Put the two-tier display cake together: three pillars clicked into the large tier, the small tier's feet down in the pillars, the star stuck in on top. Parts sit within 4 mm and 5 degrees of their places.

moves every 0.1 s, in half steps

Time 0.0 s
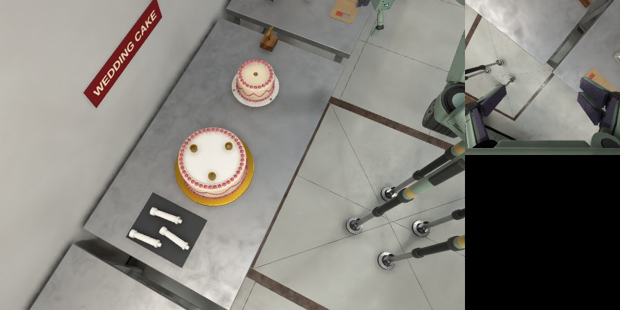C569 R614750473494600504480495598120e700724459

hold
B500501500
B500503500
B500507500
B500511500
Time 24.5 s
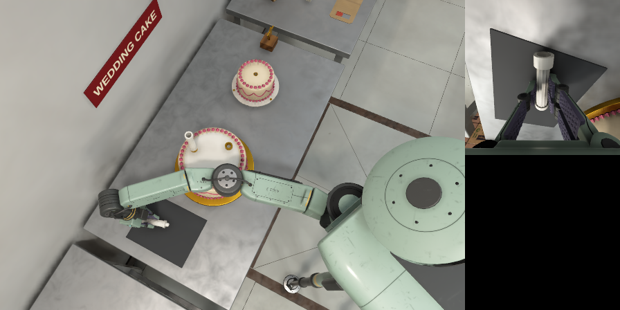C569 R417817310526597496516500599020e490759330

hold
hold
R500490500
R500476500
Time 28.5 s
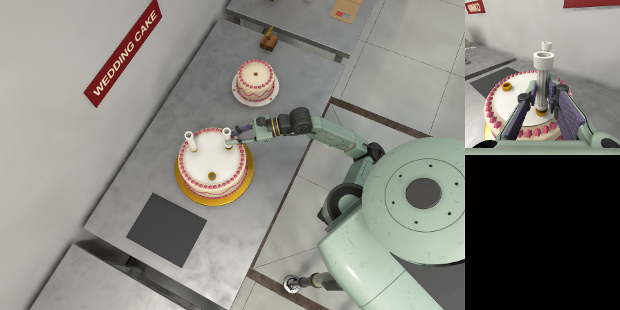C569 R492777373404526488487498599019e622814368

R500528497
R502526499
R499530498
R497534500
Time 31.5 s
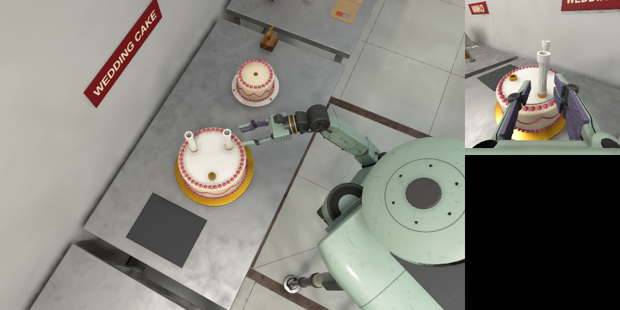C569 R507774375404526489487497599042e630817359

R531490504
R514496502
R506498501
hold
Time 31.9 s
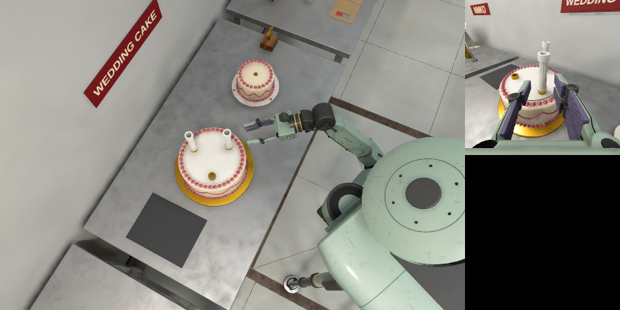C569 R510773375404526488487497599042e632817357

hold
hold
B494501500
B485503500
B473506500
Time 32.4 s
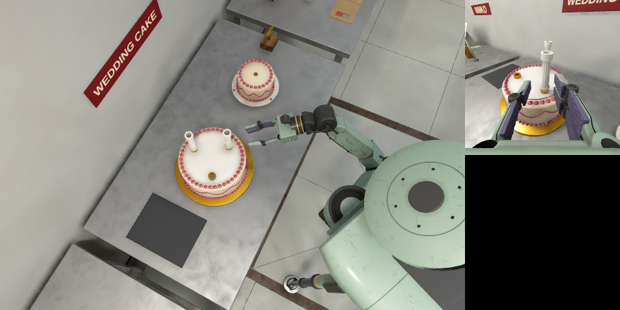C569 R511773372404526488487498599042e633817355

R502498496500500500500 B463508501
B453510501
B445511501
B439513501
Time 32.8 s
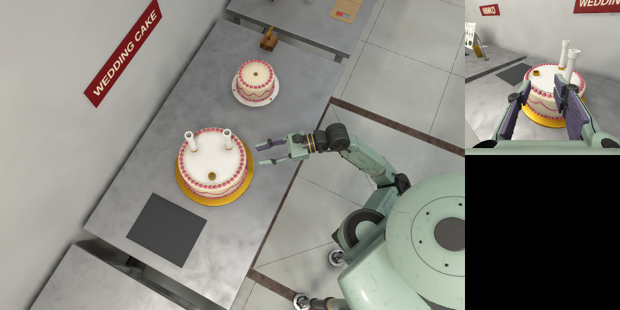C569 R520773354404526488487498599042e641817339

B433514501
B431515501
B432514501
B432514501
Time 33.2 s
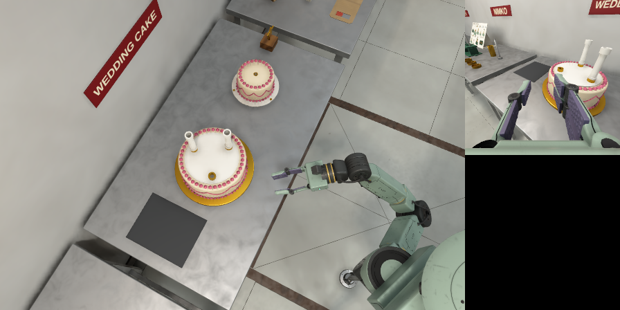C569 R533773328404526488487498599042e654817314

B436514501
B442513501
B449511501
B457509501
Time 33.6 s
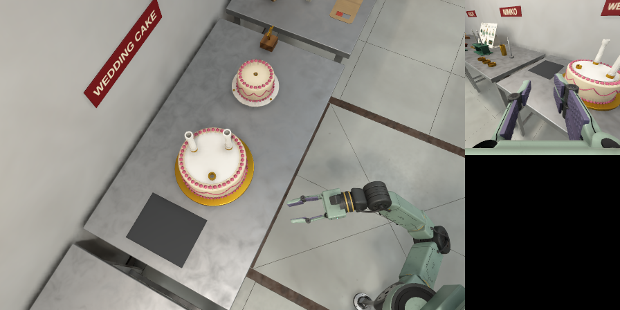C569 R544773306404526487486498599042e665817291

B467507501
B479504500
B490502500
hold
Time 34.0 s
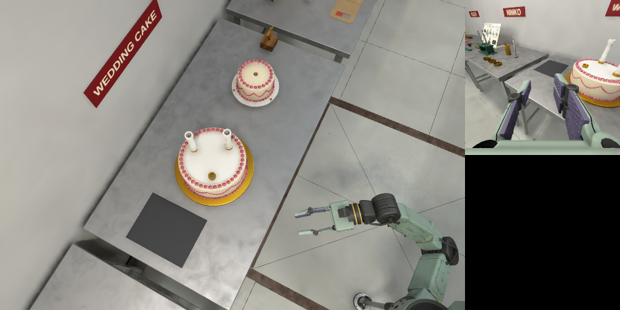C569 R548773299404526487486498599042e670817282

hold
hold
hold
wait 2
R500502500
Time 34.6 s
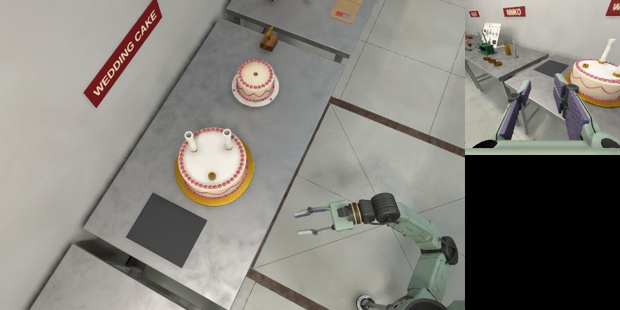C569 R547773299404526487486498599042e669817282

R500508500e500510500
R500518500e500518500
R500526500e501526502
R500532500e501532502
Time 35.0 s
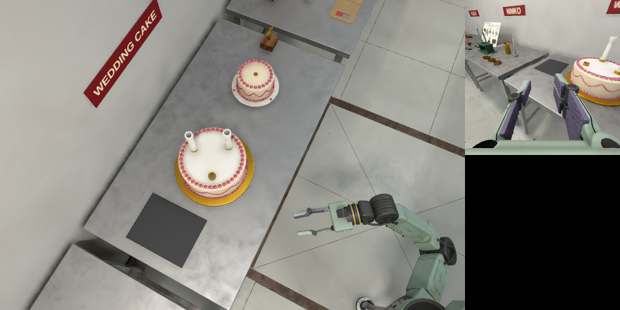C569 R547776299404526487486498599042e669820282

R500538500e500540500
R500544500e499544498
R500552500e498550494
R500554500e500550493
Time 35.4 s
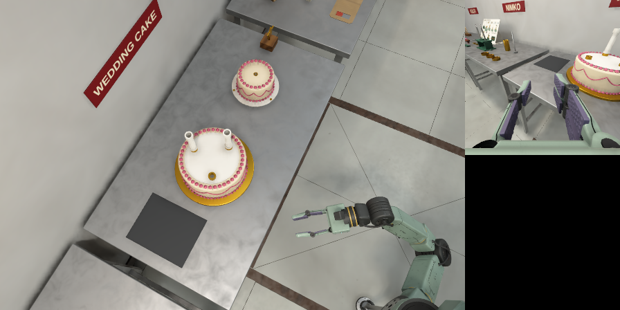C569 R548786299404526487486498599042e669829281

R500548500e500546497
R500544500e500544500
R500544500e500544500
R500542500e500540503
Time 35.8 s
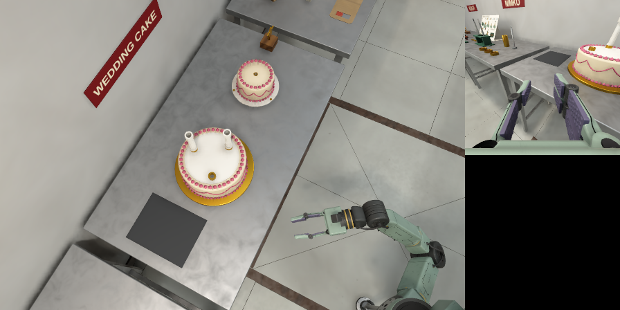C569 R548796299404526487486498599042e669839281

R500542500e500540503
R500544500e500544500
R500542500e500542500
R500544500e500544500
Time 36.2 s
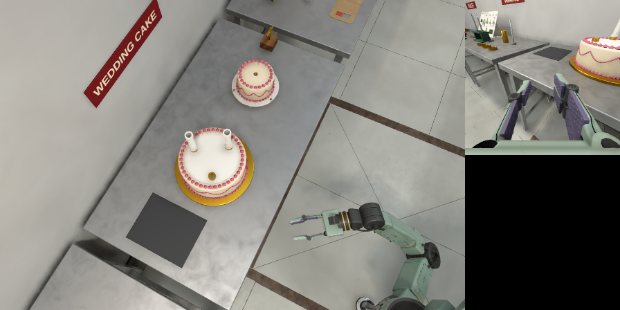C569 R548805299404526487486498599042e669848281

R500542500e500542503
R500544500e500544500
R500542500e500542500
R500544500e500542500
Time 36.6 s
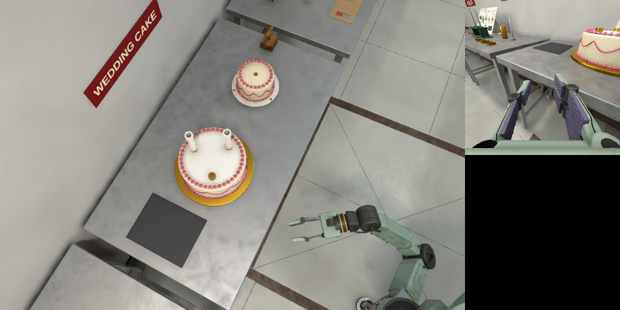C569 R548813299404526487486498599042e669857281

R500542500e501542502
R500544500e500544500
R500544500e500544500
R500546500e500544500
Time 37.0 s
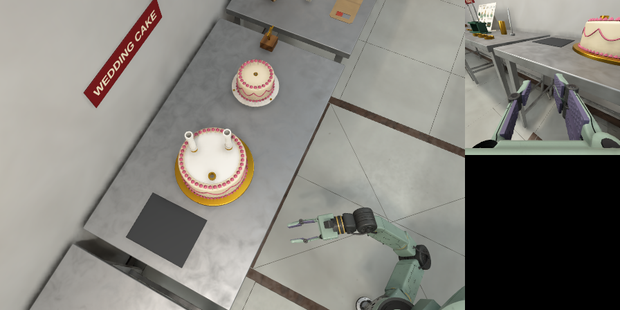C569 R548823299404526487486498599042e669866281

R500542500e501544502
R500544500e500544500
R500542500e501542502
R500548500e500546500
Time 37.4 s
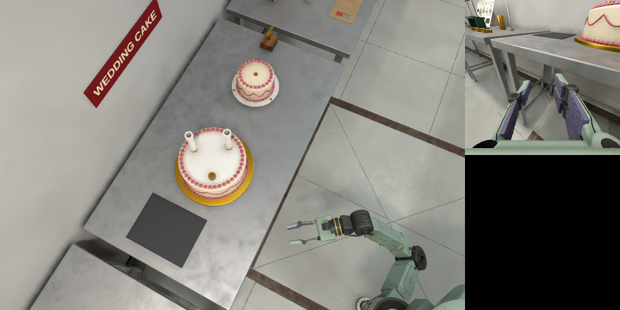C569 R548832299404526487486498599042e669875281

R500544500e498544501
R500544500e500544500
R500544500e500544500
R500546500e500546500
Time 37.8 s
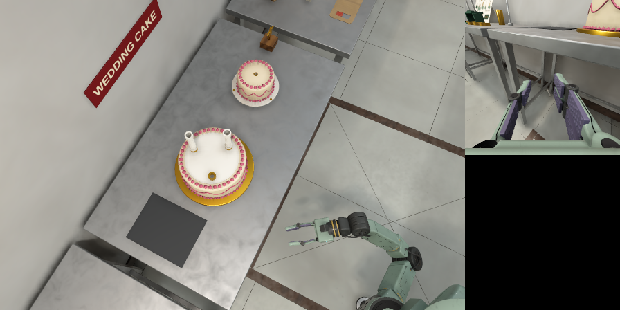C569 R548841299404526487486498599042e669884281

R500548500e500546500
R500544500e500544500
R500540500e500540500
R500540500e500540500
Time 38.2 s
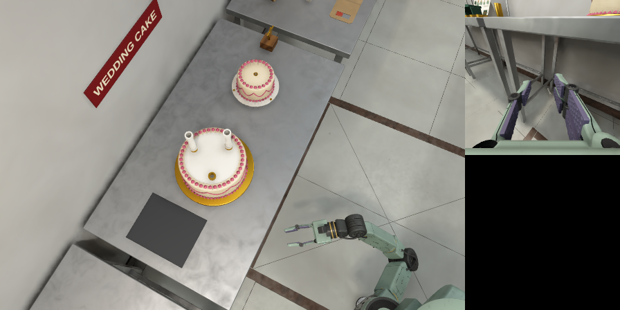C569 R548850299404526487486498599042e669893281

R500540500e500540503
R500534500e500536507
R500526500e502528509
R500518500e501520504
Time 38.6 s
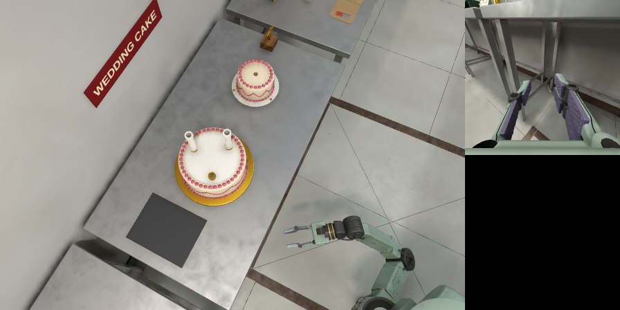C569 R548857299404526487486498599042e669900282

R500512500e500512500
hold
hold
hold
